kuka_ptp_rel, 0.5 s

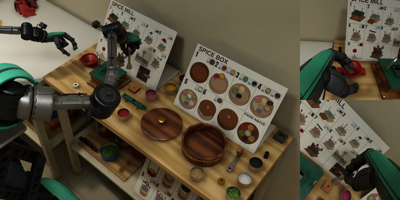R joints 64 32 -60 85 43 -71 38, 609 -117 220, 2 0 -100, 99 14 2, 0, tips 16 40 124, 24 50 125, 5 57 125, -10 43 56, -22 42 51. L joints 36 62 -59 102 45 -23 78, 524 189 122, 17 -66 -74, -97 -24 -1, 39, tips 15 -20 125, 24 -73 126, 6 -73 125, -10 -40 66, -22 -39 59. Torso joints 417. Base. Camera -265 -1013 1231, 52 46 -72, 66 -75 0

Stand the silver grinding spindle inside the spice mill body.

R: PTP_REL {A1 0.45, A2 -4.91, A3 -1.20, A4 4.68, A5 -1.74, A6 -3.11, A7 1.74}
L: PTP_REL {A1 -0.01, A2 -0.04, A3 0.03, A4 0.03, A5 -0.09, A6 -0.08, A7 0.06}
L: GRIP(38.9)
